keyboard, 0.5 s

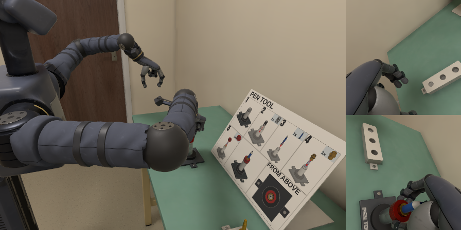R 66 471 790, -1 100 0, 40 1 92, 32, tips 15 23 124, 24 70 126, 6 70 125, -9 40 59, -21 40 53. L -95 347 1066, 0 100 0, -95 0 -30, 50, tips 15 -14 124, 24 -79 126, 6 -79 125, -10 -40 66, -21 -39 59. Base. Camera 564, 0 43 90, 100 -1 0

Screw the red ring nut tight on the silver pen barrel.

R> f1 e50 x15 ring -1 2 -1 little 0 1 -1
